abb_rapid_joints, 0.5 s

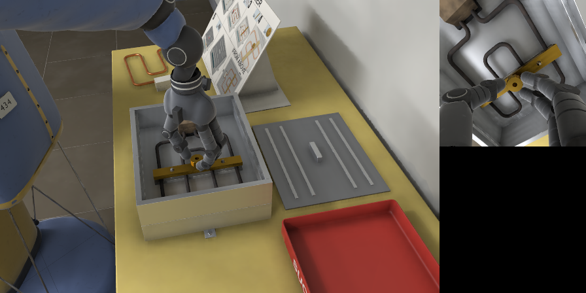R joints 145 30 -133 121 -58 33 -164, 636 -166 927, 0 0 -100, 92 -40 0, 24, tips 0 -24 175, 15 23 178, -15 23 177. Torso joints 444. Camera 795 -886 1580, -11 75 -65, 99 10 -5
MoveAbsJ [144.6,30.1,-132.9,121.4,-57.8,33.1,-163.6], vmax, fine, tool0;
g_MoveTo 24.5;
Set_thumb [0.0,-23.9,175.3];
Set_index [15.2,23.2,178.1];
Set_middle [-15.2,23.0,177.3];
Set_torso [444.0];

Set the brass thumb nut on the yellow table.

MoveAbsJ [140.4,32.9,-126.5,120.5,-64.5,32.1,-116.0], vmax, fine, tool0;
g_MoveTo 28.0;
Set_thumb [0.0,-26.0,175.9];
Set_index [15.2,24.5,177.2];
Set_middle [-15.2,24.1,177.2];
